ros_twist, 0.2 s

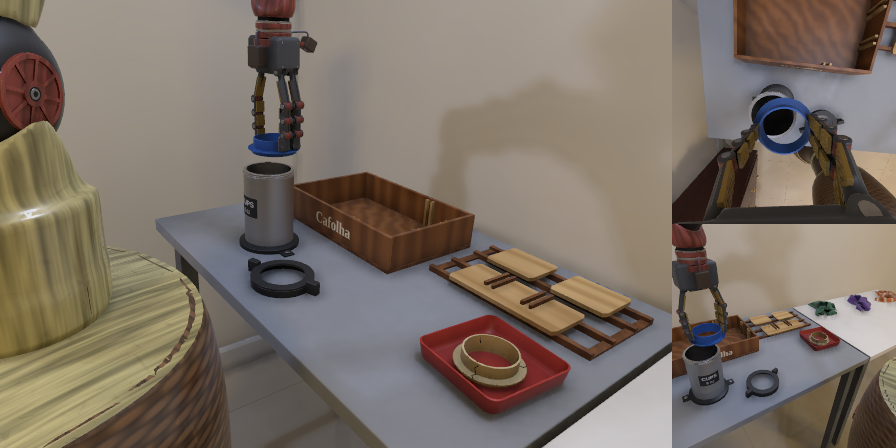R 602 232 229, -1 -1 -100, -15 -99 1, 77. Camera -107 -434 448, 75 54 -38, 60 -80 4

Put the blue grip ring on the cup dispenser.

twist: {linear: {x: 0.024, y: 0.085, z: -0.081}, angular: {x: -0.01, y: -0.01, z: 0.06}}
gripper: {position: 0.073}
